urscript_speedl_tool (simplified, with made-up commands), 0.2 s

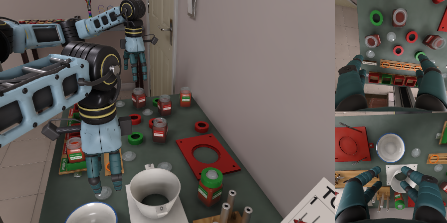R -111 349 349, 0 100 0, -23 0 97, 41, tips 19 -29 131, 19 29 131, -19 29 131, -19 -29 131. L -118 344 881, -1 100 -3, 39 -2 -92, 112, tips 19 66 131, 19 -66 131, -19 -66 131, -19 66 131. Base. Camera 538, 1 51 86, 100 -2 0

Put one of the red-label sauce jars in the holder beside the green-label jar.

right: speedl(in_tool([0.000, 0.000, 0.000, 0.00, 0.00, 0.00]), a=5)
right: rq_move(161)
right: set_thumb([0.000, 0.000, 0.000])
right: set_index([0.000, 0.000, 0.000])
right: set_middle([0.000, 0.000, 0.000])
right: set_ring([0.000, 0.000, 0.000])
left: speedl(in_tool([0.000, 0.018, -0.008, 0.03, 0.01, 0.01]), a=5)
left: rq_move(0)
left: set_thumb([0.000, 0.000, 0.000])
left: set_index([0.000, 0.000, 0.000])
left: set_middle([0.000, 0.000, 0.000])
left: set_ring([0.000, 0.000, 0.000])
set_base([0.000, 0.000, 0.00])
